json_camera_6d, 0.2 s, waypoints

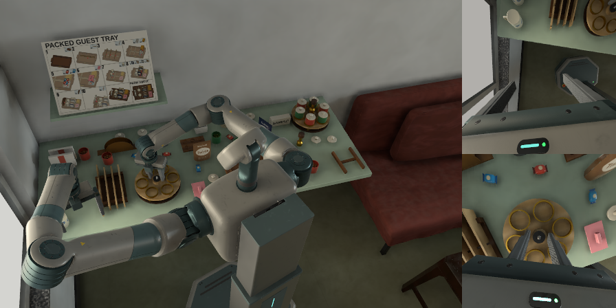R -340 103 1875, 1 52 85, 97 18 -13, 47. L -527 234 1457, -3 66 75, 84 -38 38, 128. Base. Camera 1558, 4 -66 -75
{"right": {"position": [-0.340, 0.103, 1.875], "rotation": [0.222, -0.834, 0.505, 0.975, 0.183, -0.127], "gripper": 0.047}, "left": {"position": [-0.527, 0.234, 1.457], "rotation": [-0.536, -0.646, 0.543, 0.843, -0.385, 0.375], "gripper": 0.128}, "base": [0.000, 0.000, 0.000]}

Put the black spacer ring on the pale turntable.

{"right": {"position": [-0.341, 0.103, 1.875], "rotation": [0.223, -0.833, 0.506, 0.975, 0.185, -0.124], "gripper": 0.044}, "left": {"position": [-0.528, 0.234, 1.457], "rotation": [-0.537, -0.647, 0.542, 0.843, -0.384, 0.376], "gripper": 0.128}, "base": [0.000, 0.000, 0.000]}
